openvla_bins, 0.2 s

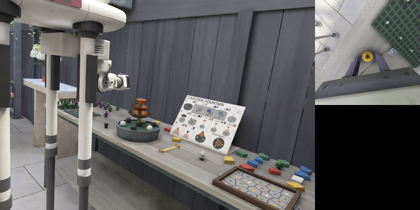R -509 87 1639, -12 98 18, -19 -20 96, 46. Base. Camera 446, 11 -98 -17

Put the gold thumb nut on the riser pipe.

128 128 128 128 128 128 94 128 128 128
